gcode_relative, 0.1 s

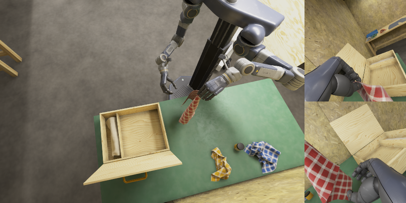R 466 57 1041, -12 92 -37, 98 16 9, 34, tips 15 23 124, 21 72 125, 4 72 125, -13 72 122, -27 74 109. L 482 233 1273, 40 -17 -90, -90 14 -42, 0, tips 15 -39 125, 21 -51 126, 4 -47 125, -12 -47 121, -28 -49 110. Base. Camera 923 337 2060, -26 -29 -92, -73 68 0

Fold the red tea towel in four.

T1 G91 G1 X0.0 Y0.0 Z0.0 A0.0 B0.0 C0.0 S34.1
